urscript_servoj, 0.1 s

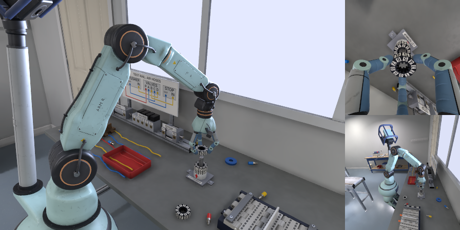R joints 19 17 103 3 53 -127, 435 -154 149, 0 0 -100, -28 96 0, 48, tips 0 -30 146, 28 16 146, -29 17 146. Torso joints 262. Base. Camera -276 -576 655, 71 58 -40, 64 -77 2
servoj([0.3354, 0.2903, 1.7893, 0.0561, 0.9210, -2.2172])
rq_move(169)
set_thumb([0.000, -0.030, 0.146])
set_index([0.028, 0.016, 0.146])
set_middle([-0.029, 0.017, 0.146])
set_torso([0.262])
set_base([0.000, 0.000, 0.0000])

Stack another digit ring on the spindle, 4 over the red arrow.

servoj([0.3360, 0.3044, 1.7885, 0.0562, 0.9086, -2.2127])
rq_move(195)
set_thumb([0.000, -0.015, 0.141])
set_index([0.008, 0.005, 0.138])
set_middle([-0.009, 0.005, 0.138])
